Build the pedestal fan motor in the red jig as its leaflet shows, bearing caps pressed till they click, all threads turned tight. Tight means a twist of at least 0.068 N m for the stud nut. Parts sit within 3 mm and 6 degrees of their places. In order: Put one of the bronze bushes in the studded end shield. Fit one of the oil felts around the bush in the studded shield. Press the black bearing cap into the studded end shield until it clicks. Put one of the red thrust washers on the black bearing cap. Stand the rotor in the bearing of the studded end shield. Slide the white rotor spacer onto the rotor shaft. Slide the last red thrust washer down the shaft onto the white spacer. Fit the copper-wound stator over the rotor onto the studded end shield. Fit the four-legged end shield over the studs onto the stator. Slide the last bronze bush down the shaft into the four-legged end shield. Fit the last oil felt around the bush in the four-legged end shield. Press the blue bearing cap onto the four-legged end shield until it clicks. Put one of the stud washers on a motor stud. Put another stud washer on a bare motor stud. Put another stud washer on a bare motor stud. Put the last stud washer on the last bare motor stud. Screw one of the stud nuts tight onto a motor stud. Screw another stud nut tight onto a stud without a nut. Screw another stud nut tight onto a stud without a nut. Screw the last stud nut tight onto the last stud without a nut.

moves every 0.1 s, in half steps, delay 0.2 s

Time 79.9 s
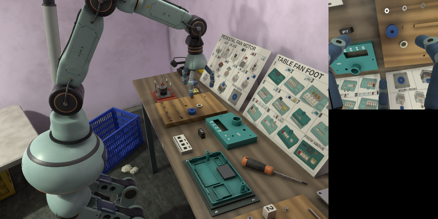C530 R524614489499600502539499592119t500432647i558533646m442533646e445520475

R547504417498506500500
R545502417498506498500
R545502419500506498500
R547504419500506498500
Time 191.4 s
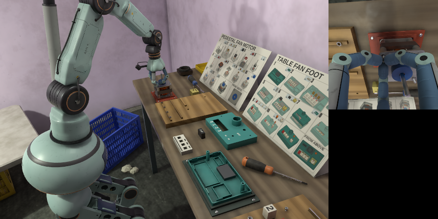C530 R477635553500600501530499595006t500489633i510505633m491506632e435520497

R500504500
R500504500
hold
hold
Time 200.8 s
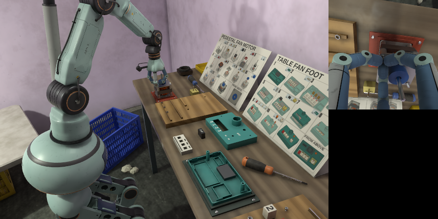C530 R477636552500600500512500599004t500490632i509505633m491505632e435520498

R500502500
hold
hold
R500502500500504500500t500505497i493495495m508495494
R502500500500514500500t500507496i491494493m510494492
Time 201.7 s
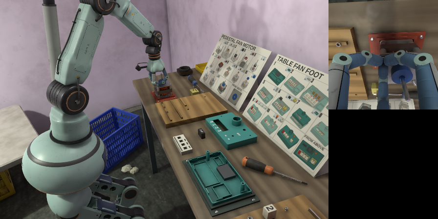C530 R477636553500600500537500593004t500490632i509505633m491505632e435521498

R500500500500558500500t500502499i497498498m503498498
R500500500500510500500t500499500i501501500m499501500
R500500500500454500500t500497500i503501500m498501500
R500500500500410500500
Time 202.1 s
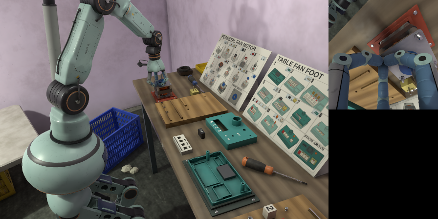C530 R477636553500600500579500561004t500490632i509505633m491505632e435521498

R500500500500392500500i502501500
R500500500500398500500t500505500i496498500m504498500
R500500500500438500500t500505500
R500500500500490500500t500505500
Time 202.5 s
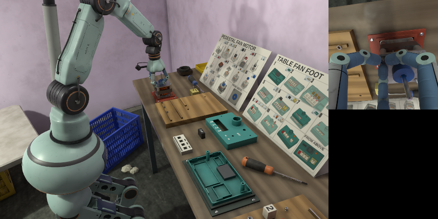C530 R477636553500600500526500597009t500487632i511506633m489506632e435521498

R500502500500548500500t500501499i498499498m502499498
R502502500500590500500t500504496i494496494m506496494
R502502500500608500500t500507494i490494491m510494491
R500502500500604500500t500506495i491495493m508495493
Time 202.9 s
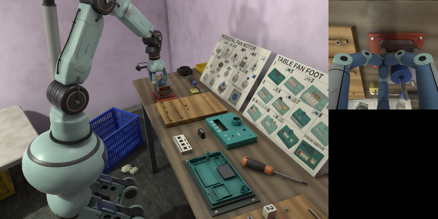C530 R477636553500600500542500591005t500490633i509505633m491506633e435521498

R500500500500560500500t500502499i497498498m503499498
R500500500500508500500t500499501i502500501m499502501
R500500500500454500500t500496501i504501501m497503501
R500500500500410500500
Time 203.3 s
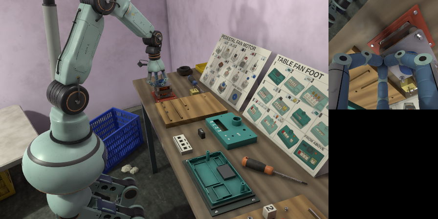C530 R477636553500600500578500563005t500490632i509505633m491505632e435521498

R500502500500392500500i503502500m498501500
R500500500500398502500t500506499i495497499m505497499
R500500500500440502500t500506499i495497499m505497499
R500500500500490500500t500506500
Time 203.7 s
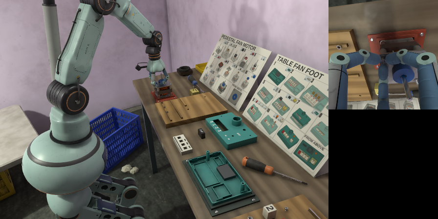C530 R477636553500600500517500598010t500487633i511506633m489507633e436521498

R500502500500548500500t500501499i498500499m501499499
R500502500500590500500t500504497i494497496m505497496
R500502502500610500500i494497495
R500502502500604500500t500503498i496498497m504498497
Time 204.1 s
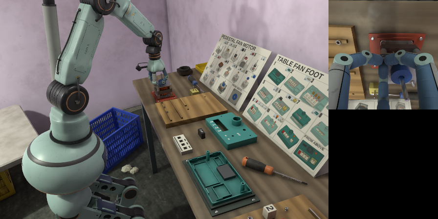C530 R477636552500600500532500595005t500490633i509505633m491506633e436521498

R500502500500560500500t500501499i499499499m502500499
R500502500500510500500t500499500i502500500m499501500
R502502500500454500500t500496500i504502500m497502500
R500502500500410500500
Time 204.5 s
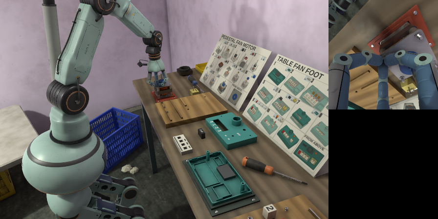C530 R477636553500600501579500561005t500490633i509505633m490505633e435521498

R500500500500394500500
R500498500500400500500t500506500i495497500m505497500
R500500500500438500500t500506500i495497500m505497500
R500500500500488500500t500506500
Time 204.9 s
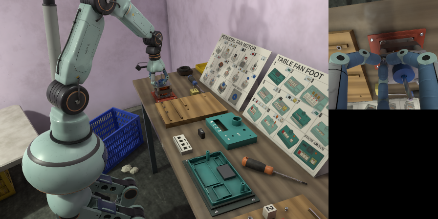C530 R477636553500600500527500596012t500486633i513507633m488507633e436521498

R500502502500546500500t500502498i498499498m502499498
R500502502500590500500t500504496i494497495m506497495
R500502502500608500500
R500502500500604500500t500503498i496498497m504498497
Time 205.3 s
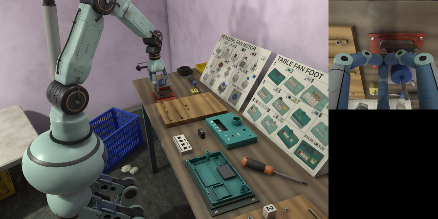C530 R477636552500600500533500595006t500490634i510505634m491506634e435521498

R500502500500560500500t500501499i499499499m501499499
R500502500500510500500t500499500i501501500m499501500
R500502500500454500500t500497500i503502500m497502500
R500500500500410500500t500496500
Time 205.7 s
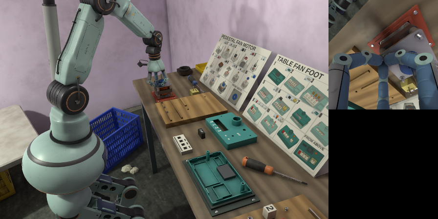C530 R477636553500600501578500562006t500489633i510505633m490506633e435521498

R500500502500392500500
R500500502500400500500t500506500i495498500m505497500
R500500500500440500500t500506500m505497500
R500500500500490500500t500506499m505497499
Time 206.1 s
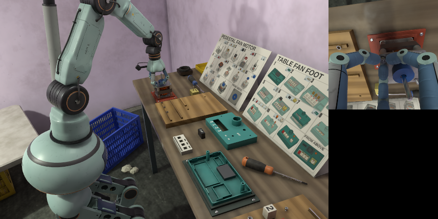C530 R477636553500600500526500597012t500486633i513507633m488507633e436521498

R500500500500546500500t500502499i499499499m502499499
R500502500500590500500t500504497i495497496m505496496
R500502500500608500500t500504496i495497495m506496495
R500502500500604500500t500503498i496498497m504497497
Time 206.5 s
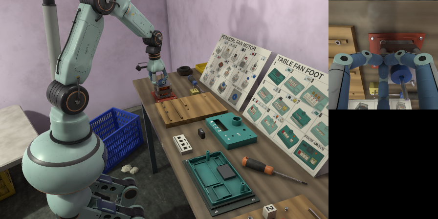C530 R477636553500600501533500594005t500490634i509505633m491506634e435521498

R500502500500562500500t500501499i499499499m501499499
R500502500500510500500t500499500i501501500m499501500
R500502500500454500500t500496500i503502500m497502500
R500502500500410500500m496502501
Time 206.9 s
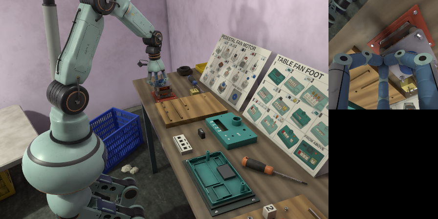C530 R477636553500600501579500561004t500490633i509505633m491506633e435521498

R500500500500392500500
R500500500500400500500t500506500i495498500m505496500
R500500502500440500500t500506500i495498500m505496499
R500500502500490500500t500506500i495497500m506496499
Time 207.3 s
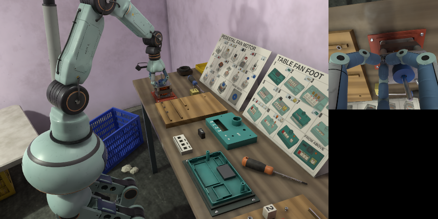C530 R477636552500600500517500598010t500487633i511506633m489507634e435521498

R500500500500546500500t500502498i497498498m503498497
R500502500500590500500t500504496i495497495m506497495
R500504500500608500500
R500502500500602500500
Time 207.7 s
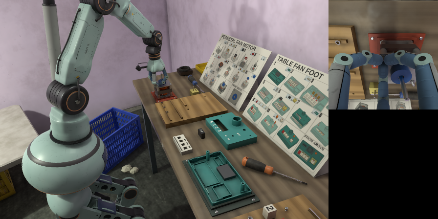C530 R477636553500600501533499594005t500490634i509505634m491505634e435521498

R500500500500566500500i494496495
Rt500505497m507497495
Rt500506496i493495494m508496494
R500500500500500500500
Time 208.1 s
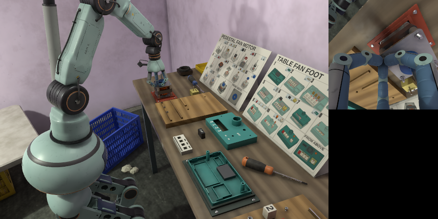C530 R477636553500600501580500559005t500490633i509506633m491505633e435521498

Rt500506495i492494493m509496493
Rt500505497i494495495m508497495
R502500500500496500500t500502499i498498499m503499499
R502500500500486500500t500499500i501501500m499501500
